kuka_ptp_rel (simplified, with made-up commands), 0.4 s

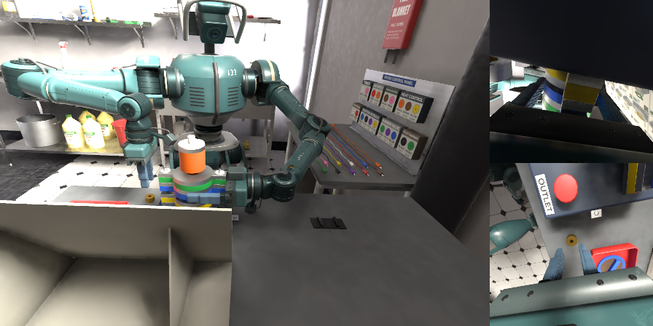R joints 104 65 -108 131 -89 82 -10, 340 -241 896, 0 0 -100, 97 -25 0, 30. L joints 68 15 -84 64 -16 59 80, 480 -117 945, -30 -95 -4, 95 -30 1, 94. Torso joints 341. Base. Camera 969 -167 1253, -84 29 -45, 30 95 5

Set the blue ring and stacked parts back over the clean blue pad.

R: PTP_REL {A1 -0.02, A2 -0.03, A3 -0.01, A4 -0.08, A5 0.01, A6 -0.02, A7 -0.05}
L: PTP_REL {A1 -0.70, A2 -0.34, A3 -0.24, A4 -0.90, A5 -0.01, A6 0.24, A7 -0.28}
L: GRIP(83.9)
